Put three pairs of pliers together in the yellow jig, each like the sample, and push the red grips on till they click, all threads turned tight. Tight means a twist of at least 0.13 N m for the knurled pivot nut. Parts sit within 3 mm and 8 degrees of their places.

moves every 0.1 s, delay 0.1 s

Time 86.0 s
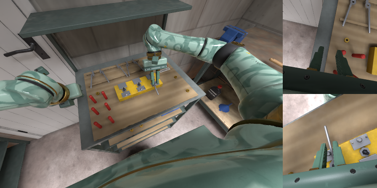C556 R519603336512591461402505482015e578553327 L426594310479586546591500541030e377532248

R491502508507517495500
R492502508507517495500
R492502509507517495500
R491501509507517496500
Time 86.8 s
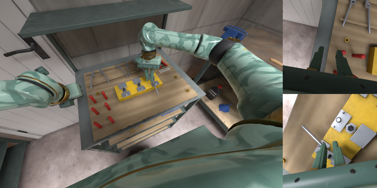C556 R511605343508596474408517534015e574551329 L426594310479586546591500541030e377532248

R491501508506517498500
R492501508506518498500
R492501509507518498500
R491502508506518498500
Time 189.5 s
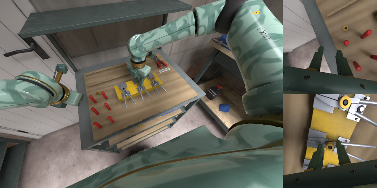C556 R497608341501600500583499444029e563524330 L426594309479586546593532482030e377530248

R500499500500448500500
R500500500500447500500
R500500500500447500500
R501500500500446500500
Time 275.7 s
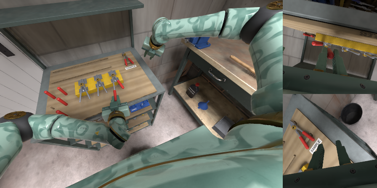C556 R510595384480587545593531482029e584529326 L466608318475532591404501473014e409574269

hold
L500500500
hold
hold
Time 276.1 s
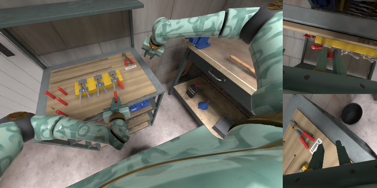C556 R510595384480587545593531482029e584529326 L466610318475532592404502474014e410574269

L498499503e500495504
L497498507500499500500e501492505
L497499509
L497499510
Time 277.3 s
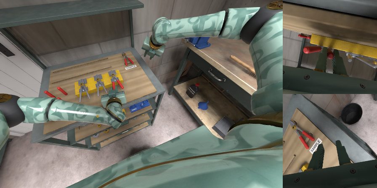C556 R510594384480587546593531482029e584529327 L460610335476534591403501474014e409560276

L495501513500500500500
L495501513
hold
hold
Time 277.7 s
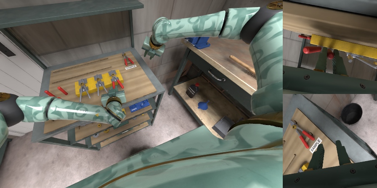C556 R510594384480587546593531482029e584529327 L460610336476535591403501474014e409559277

L497500508
L498499504
L499498500
L500497498
L500497497
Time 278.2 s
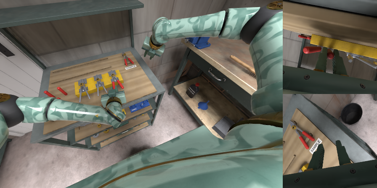C556 R510595384480587545593531482029e585529326 L460610335476535591403501474014e409560276

hold
hold
L500499498501500500510
hold
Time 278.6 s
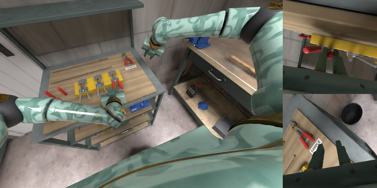C556 R510595384480587545593531482029e585529326 L460609335476534591403501474014e409560276

hold
hold
L501499497
L504495487
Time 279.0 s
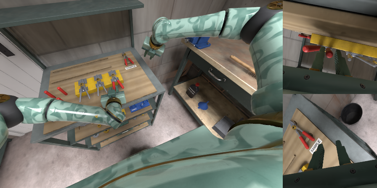C556 R510595384480587545593531482029e585529326 L460609334476534591403501474024e409560276

L505488477500499500510
L502474478499498499500e492501495
L497461485498498497500e488491495
L487459493497495494500e482485493
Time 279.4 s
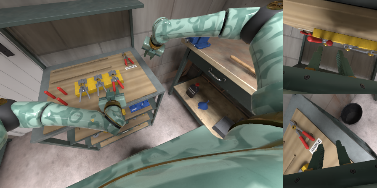C556 R510595384480587545593531482029e585529326 L461602327476535590404502473034e407562274

L478466497495492491500
L471480499493490488500
L468491499491490487500
L468497499491489487500
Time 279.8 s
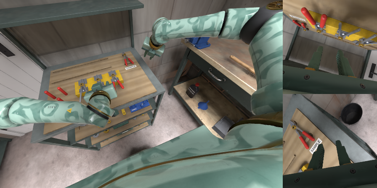C556 R510595384480587545593531482029e584529326 L452590325472547584408513462034e398556270

L468498499491489487500
L468498499491489486500
L468498498491489486500
L469498498491489487500
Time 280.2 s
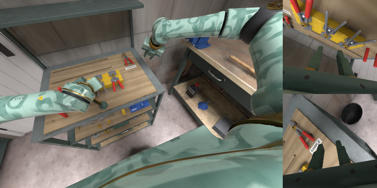C556 R510595384480587545593531482029e584529326 L438590325471563572420524446034e388552262

L469498498492489487500
L469498498491489487500
L469498498491489487500
L470497498491489487500
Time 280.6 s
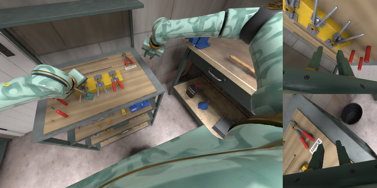C556 R510595384480587545593531482029e585529326 L425589324474577558435531431034e380548253

L470497498491489486500
L470497498491490486500
L470497498492490487500
L470497498492489487500
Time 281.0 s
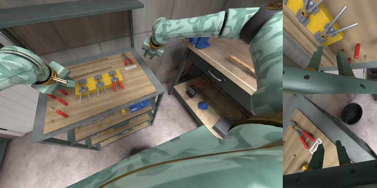C556 R510595384480587545593531482029e585529326 L412588323483588544453532418034e375545245

L470497498491489487500
L471497498491489487500
L471497498491489487500
L471497498491489487500
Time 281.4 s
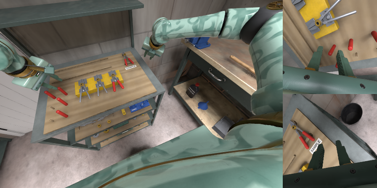C556 R510595384480587545593531482029e585529326 L400587323495595530473528408034e373543241

L471499498491489487500
L471500498491490487500
L471501498492490487500
L471501498492489487500
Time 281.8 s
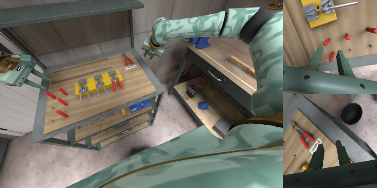C556 R510595384480587545593531482029e585529326 L387587322511598518492519402034e373542241

L471501498491489487500
L472501499491489487500
L473503500492489488500
L479515499494492491500
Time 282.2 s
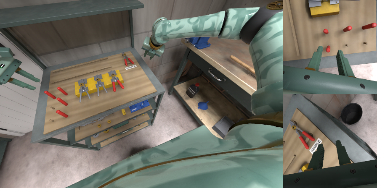C556 R510595384480587545593531482029e585529326 L375588322529595509511506401034e375541246

L488526499496495495500
L495528499
L498521500
L500512499
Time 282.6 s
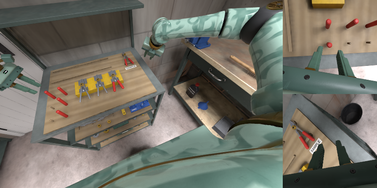C556 R510595384480587545593531482029e585529326 L371597321535593506517500401034e379545251

hold
hold
hold
L504506501
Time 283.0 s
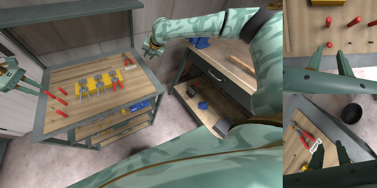C556 R510595384480587545593531482029e585529326 L371599322535594506517500401034e379547251

L508513503
L509517503
L507515502
L506514500
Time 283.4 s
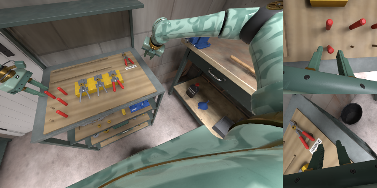C556 R510595384480587545593531482029e585529326 L373605323535594506517500401034e380549252

L505511500e500502499
L503507500
hold
hold
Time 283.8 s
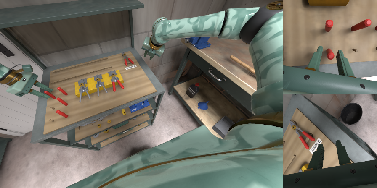C556 R510595384480587545593531482029e585529326 L375609323534594506517500401034e380550252

L500499499500500500466
hold
hold
hold
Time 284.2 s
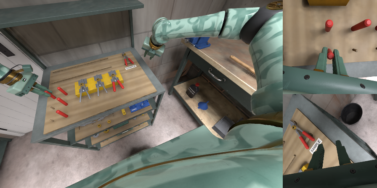C556 R510595384480587545593531482029e585529326 L375609323535594506517500401014e380551252

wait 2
L500487500
L501474500
L508469498502502504500
L517472497504505509500
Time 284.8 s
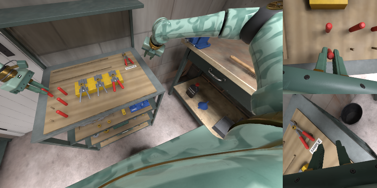C556 R510595384480587545593531482029e585529326 L375602323534594506517500401014e379548251

L523478496505508512500
L527484496505509513500
L529488496506509514500
L529490496506509515500
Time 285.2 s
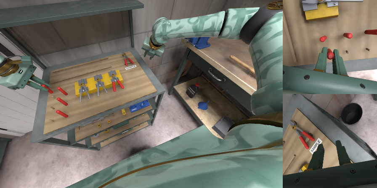C556 R510595384480587545593531482029e585529326 L385594322516598511505510401014e375544244

L529495497506509515500
L529501497506509515500
L529506497506509515500
L529507497506509514500
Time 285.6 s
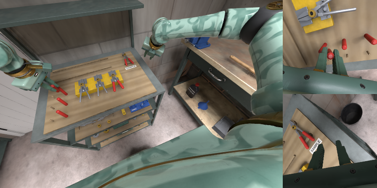C556 R510595384480587545593531482029e584529326 L397593320496598519489519402014e374542242

L530506497506509514500
L530506496506509515500e507499514
L529506496506509516500
L530506497507509515500
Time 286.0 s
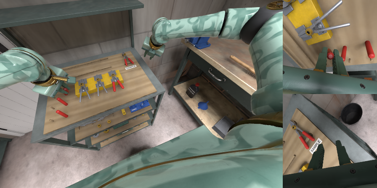C556 R510595384480587545593531482029e585529326 L410596319478593530472523407014e376543246

L530505498507509515500
L530505497506509515500
L530505497506508515500
L530505497506508515500
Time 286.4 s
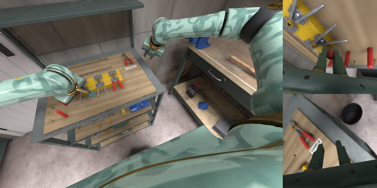C556 R510595384480587545593531482029e585529326 L422598318463583542455523414014e381544255

L530505497506509516500
L530505497506509516500
L530504497506509516500
L531504497506508515500
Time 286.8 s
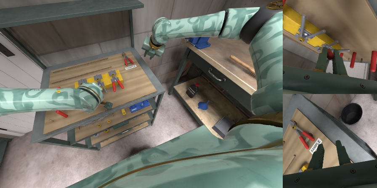C556 R510595384480587545593531482029e585529326 L435601317451568555439519423014e393545268

L531504497507508515500
L531504497507509515500
L531504497506509515500e556486527
L531504498506508515500e566475526
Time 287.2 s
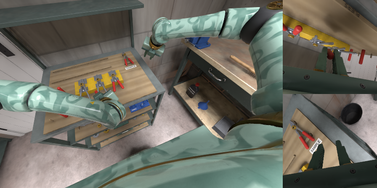C556 R510595384480587545593531482029e585529326 L448603316446551567427511433014e410545280

L527505498505507514500e565480518
L522508498504506511500e551494509
L513513498e528506504
L505515498500501501500e510514501
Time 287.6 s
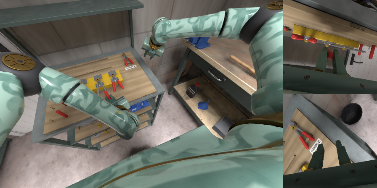C556 R510595384480587545593531482029e584529327 L459606316445535576419501441014e435538288

L500510499500500500500e501511500
L500503499
hold
hold
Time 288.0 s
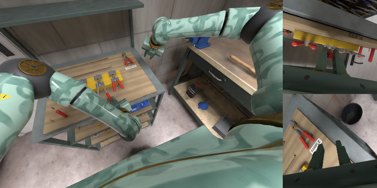C556 R510594384480587545593531482029e585529326 L460609315445535576419501441014e438542288

L499501503500501500500
L498502506
L496501507500501500500
L494500509
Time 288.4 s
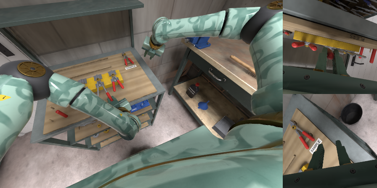C556 R510594384480587545593531482029e585529326 L459610317446535576419501442014e437543287

L490500514500502500500
L485500519
L483500521500502500500
L484500520500503500500
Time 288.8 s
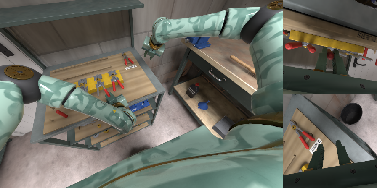C556 R510594384480587545593531482029e585529326 L454610324447535577418501443014e429545286

L488500516
L491500512
L492501511e492502497
L492501511e490505496
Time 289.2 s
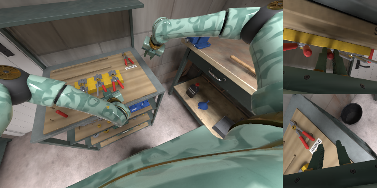C556 R510594384480587546593531482029e584529327 L450610330448535578417501445014e423544285

hold
L492501510
hold
hold
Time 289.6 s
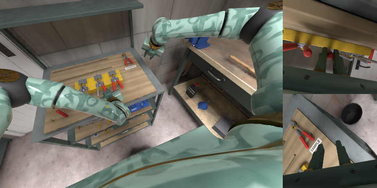C556 R510595384480587546593532482029e584529327 L449611331448536578417500444014e421546285

L495500506e496503498
L497499502e494507497
L499498499e494509497
L501498497e495509497
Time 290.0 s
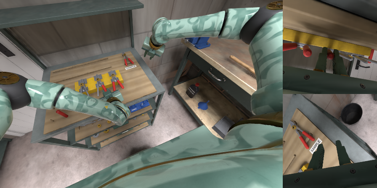C556 R510595384480587545593531482029e584529327 L449610330448536578417501444014e420547284

hold
hold
hold
hold
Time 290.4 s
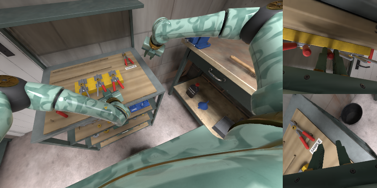C556 R510595384480587545593531482029e585529326 L449610330448535578417501444014e419549283

L502498498501500500510
hold
hold
hold
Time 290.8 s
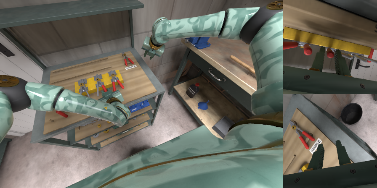C556 R510595384480587545593531482029e584529327 L450610329448535578417501444024e419550283

L501500498
L507495489
L512488480500500500510
L512473481e503489503
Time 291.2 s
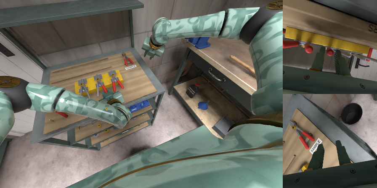C556 R510595384480587545593531482029e585529326 L452609326448535578417501445024e419550283

L507459487e507461507
L497456492496499497500e497446502
L487463493491499494500e479453492
L480478492487499491500e460477482
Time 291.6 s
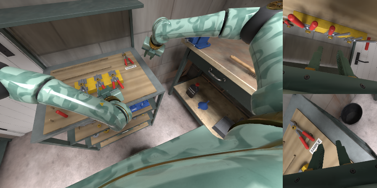C556 R510595384480587545593531482029e584529326 L453593321450539577417501445034e419538284

L477492491485499489500e452496476
L476499491485499488500e454502473
L477500490485499489500e456509471
L477499490484499489500e458510468
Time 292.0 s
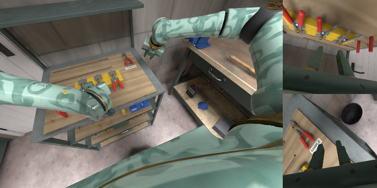C556 R510595384480587545593531482029e585529326 L443590317457562566418503443034e402532275

L477499489484499488500
L477499489484499488500
L478499489485499489500
L478499490485499489500
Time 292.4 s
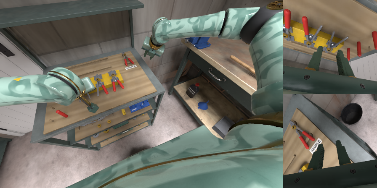C556 R510595384480587545593531482029e585529326 L433589313468582548419503442034e386535262

L477498489484499488500
L477498489484499488500
L478498488484499488500
L478497488484499489500
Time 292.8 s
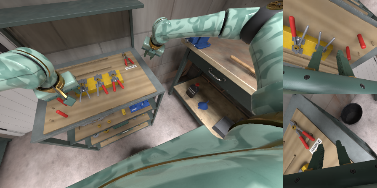C556 R510595384480587545593531482029e585529326 L424589309483595527420503440034e377535250

L478496489484499489500
L478496489485499489500
L478497488485499489500
L477497488484499489500
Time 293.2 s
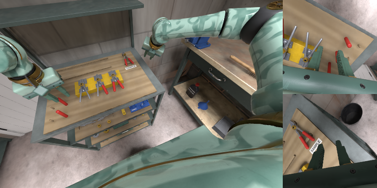C556 R510595384480587545593531482029e585529326 L415588304500600505421503439034e374534242

L478497489484499489500
L478498489484499489500
L479502489485499489500
L485516491489499492500
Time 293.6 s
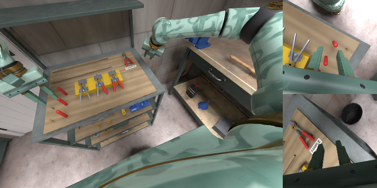C556 R510595384480587545593531482029e585529326 L405587299517597482422502437034e373534240

L492530494493500496500
L497531498
L500522500
L500511499
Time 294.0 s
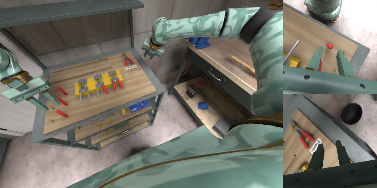C556 R510595384480587545593531482029e585529326 L402598297523594473422501437034e373539242

hold
L500500499
hold
L501501499
L502507497
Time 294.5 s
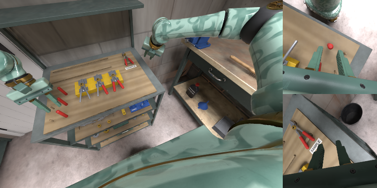C556 R510595384480587545593531482029e585529326 L402600297522594474422501437034e373541242

L503513495
L504515495500499500500
L504514495
L503513495
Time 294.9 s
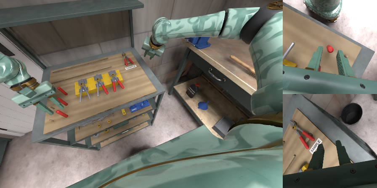C556 R510595384480587545593531482029e585529326 L403604296523594474423501437034e373543241

L503511496
L502506498
L501502499
hold
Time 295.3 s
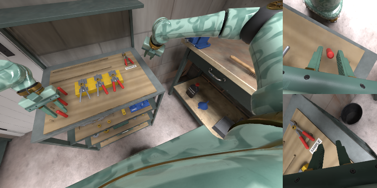C556 R510595384480587545593531482029e585529326 L404609294523594474423501436034e373546240

L500499499500500500466
hold
hold
L500500500
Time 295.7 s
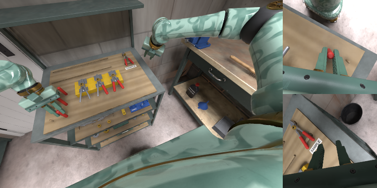C556 R510595384480587545593531482029e585529326 L404609294523594474423501436014e373546240

hold
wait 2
L500487500
L501474500502500500500
L505473501506501502500
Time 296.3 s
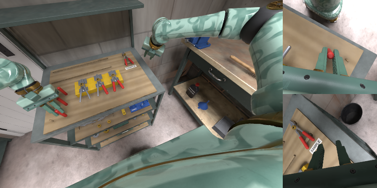C556 R510595384480587545593531482029e585529326 L404605294523594474423501436014e373545240

L510480503510503505500
L514490505513504507500
L516497506516504508500
L517500506517503508500
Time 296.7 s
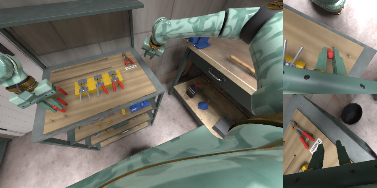C556 R510595384480587545593531482029e585529326 L408599296514598488420504440014e371541237

L517500505517504508500
L517500506517504508500
L517500506517504508500
L517499506517504508500
